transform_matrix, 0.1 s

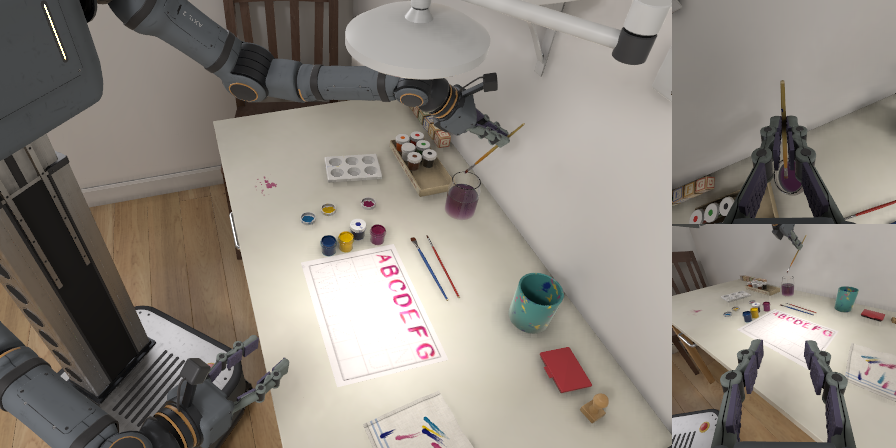R 529 -67 158, 15 96 -24, 99 -16 -3, 50. L 689 539 235, 66 49 -57, 43 -87 -24, 5. Camera 813 -366 838, -34 62 -71, 88 48 0
right matrix: 0.062 0.987 0.147 0.529 0.230 -0.158 0.960 -0.067 0.971 -0.026 -0.237 0.158; gripper: 0.050
left matrix: 0.615 0.434 0.659 0.689 0.088 -0.868 0.489 0.539 0.784 -0.243 -0.572 0.235; gripper: 0.005

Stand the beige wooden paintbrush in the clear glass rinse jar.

right matrix: 0.062 0.987 0.147 0.529 0.229 -0.158 0.960 -0.067 0.971 -0.026 -0.236 0.158
left matrix: 0.615 0.434 0.659 0.687 0.088 -0.868 0.489 0.539 0.784 -0.242 -0.572 0.222; gripper: 0.006
